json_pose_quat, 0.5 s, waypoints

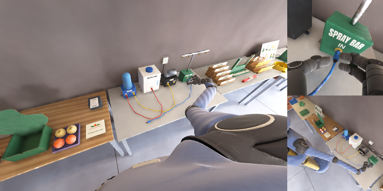R 778 -950 57, 81 -5 -58, 15 -94 30, 19, tips 0 -22 159, 15 19 160, -15 20 160. Base. Head -24 49. Camera 125 -40 889, 60 -26 -76, -41 -91 0
{"arm": {"position": [0.778, -0.950, 0.057], "rotation": [0.099, 0.878, 0.138, 0.447], "gripper": 0.019, "thumb": [0.000, -0.022, 0.159], "index": [0.015, 0.019, 0.160], "middle": [-0.015, 0.020, 0.160]}, "base": [0.000, 0.000, 0.000], "head": [-0.418, 0.856]}

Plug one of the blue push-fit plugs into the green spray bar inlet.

{"arm": {"position": [0.778, -0.949, 0.054], "gripper": 0.008, "thumb": [0.000, -0.016, 0.159], "index": [0.015, 0.013, 0.160], "middle": [-0.015, 0.014, 0.160]}}
